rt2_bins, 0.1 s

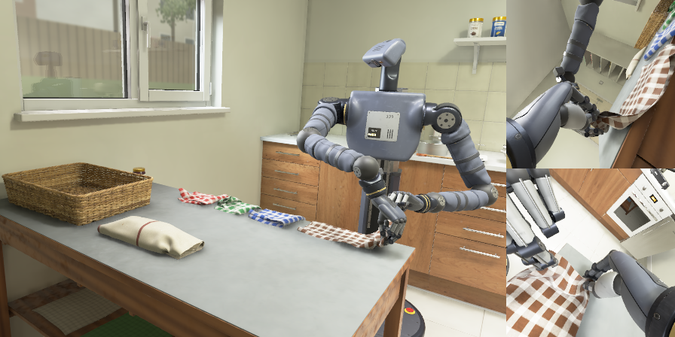R 581 96 40, -2 -13 -99, 12 98 -14, 0, tips 16 40 125, 24 51 126, 6 49 127, -10 40 61, -21 40 55. L 484 87 77, 82 -28 -50, -25 60 -76, 0, tips 14 -40 125, 24 -45 124, 6 -51 127, -10 -43 56, -22 -42 51. Base. Camera 1728 169 463, -89 -40 -21, -42 91 4

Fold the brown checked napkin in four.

0 128 124 133 130 128 125 254 128 128 128 128 128 128 128 128 128 128 128 128 128 128 127 127 127 129 132 127 128 255 128 128 128 128 128 128 128 128 128 128 128 128 128 128 128 128 128 128
